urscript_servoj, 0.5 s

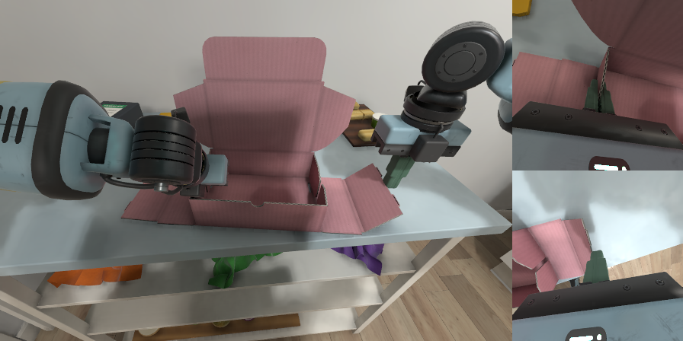R joints 143 48 -95 101 103 -96 57, 523 -254 65, 1 -1 -100, -7 -100 1, 0. L joints 143 32 -106 117 -119 73 -91, 572 102 26, 64 -3 -77, -5 -100 0, 2. Torso joints 301. Base. Head 0 40. Camera 230 -1 332, 77 0 -64, 0 -100 0
servoj([2.4916, 0.8303, -1.6630, 1.7543, 1.7996, -1.6799, 0.9920]) # right
rq_move(255) # right
servoj([2.4935, 0.5542, -1.8494, 2.0368, -2.0725, 1.2808, -1.5869]) # left
rq_move(249) # left
set_torso([0.301])
set_base([0.000, 0.000, 0.0000])
set_head([-0.0010, 0.6920])

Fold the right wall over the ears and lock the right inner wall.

servoj([2.4000, 0.7485, -1.7018, 1.7773, 1.7384, -1.5594, 1.0794]) # right
servoj([2.4809, 0.5490, -1.8575, 2.0355, -2.0883, 1.2727, -1.5791]) # left
rq_move(248) # left
set_torso([0.303])
set_base([0.000, 0.000, 0.0005])
